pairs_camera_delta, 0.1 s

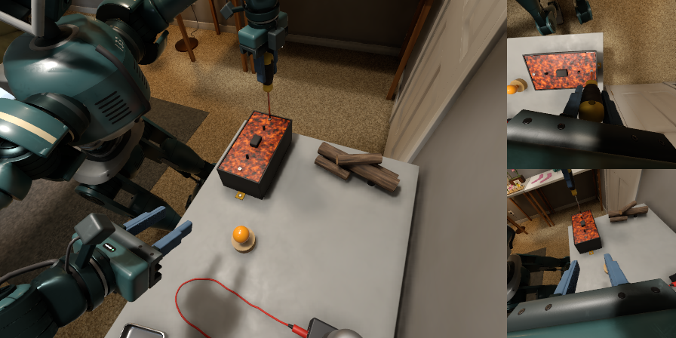R -134 86 406, 45 -30 84, 87 36 -34, 46. L 33 -237 612, 11 55 83, 66 -66 35, 33. Base. Camera 628, -11 -56 -82

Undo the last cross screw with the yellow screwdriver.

R: position x=+0 y=+0 z=+0 | L: position x=+1 y=+3 z=+5 grip=-33 | base forward=+0 left=+0 turn_left=+0.0
